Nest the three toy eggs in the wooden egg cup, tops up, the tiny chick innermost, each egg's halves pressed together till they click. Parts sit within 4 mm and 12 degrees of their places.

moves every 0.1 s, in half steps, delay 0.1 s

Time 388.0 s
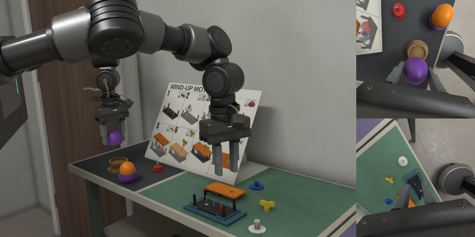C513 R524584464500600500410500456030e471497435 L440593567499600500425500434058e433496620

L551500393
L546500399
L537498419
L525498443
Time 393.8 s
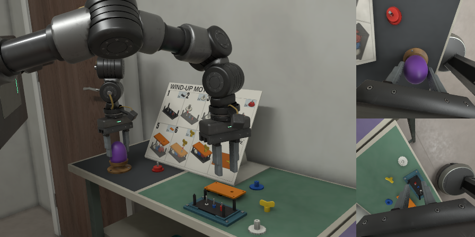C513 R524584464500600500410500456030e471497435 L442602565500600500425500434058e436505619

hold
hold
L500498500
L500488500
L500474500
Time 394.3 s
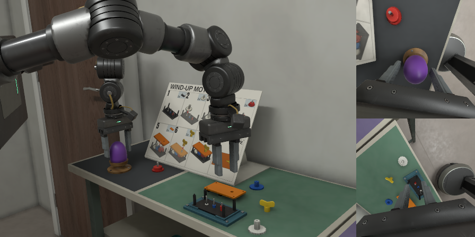C513 R524584464500600500410500456030e471497435 L442602565500600500425500434075e436505619

L500448500
L496426499e482432502
L487408487
L476406476
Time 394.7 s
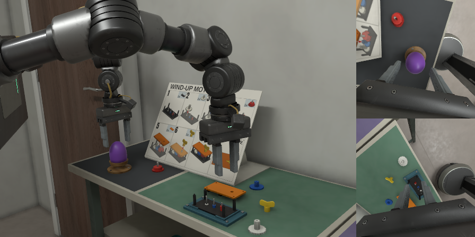C513 R524584464500600500410500456030e471497435 L441591565500600499425500434075e433497619

L464414465
L461430462
L469452469
L479470479
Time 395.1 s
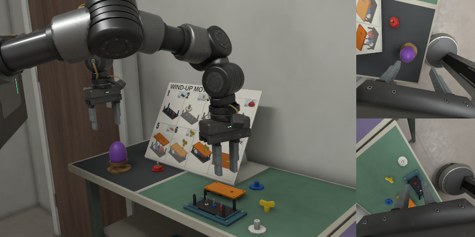C513 R524584464500600500410500456030e471497435 L435575558501600500425500434075e430483615

L490488490
hold
L500500500
hold
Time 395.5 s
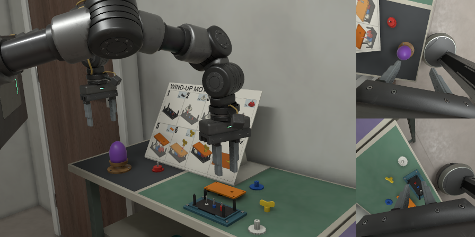C513 R524584464500600500410500456030e471497435 L433573557500600500425500434075e430479613

hold
hold
hold
hold
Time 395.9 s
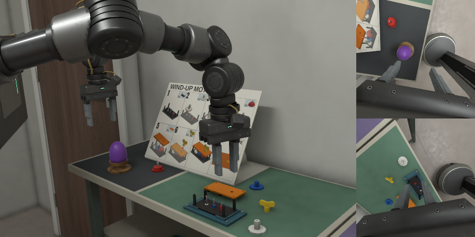C513 R524584464500600500410500456030e471497435 L433573557500600500425500434075e430479613

hold
hold
hold
hold
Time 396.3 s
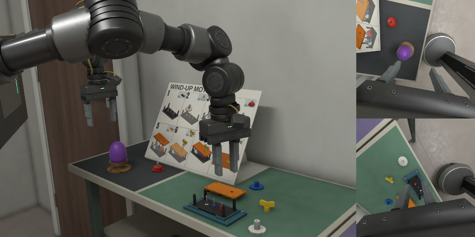C513 R524584464500600500410500456030e471497435 L433573557500600500425500434075e430479613

done
